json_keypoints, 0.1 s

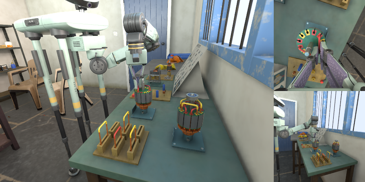R 582 -188 144, 1 0 -100, -93 -38 -1, 3. Base. Camera 822 -716 341, -40 84 -37, 91 41 -5
{"arm": {"points": [581.1, -188.1, 264.2, 592.8, -183.3, 144.3, 571.4, -192.0, 144.1]}, "base": [0.0, 0.0, 0.000]}

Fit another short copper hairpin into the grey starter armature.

{"arm": {"points": [581.4, -189.2, 258.8, 591.8, -184.4, 139.0, 573.3, -192.0, 138.7]}, "base": [-0.1, 0.0, 0.000]}
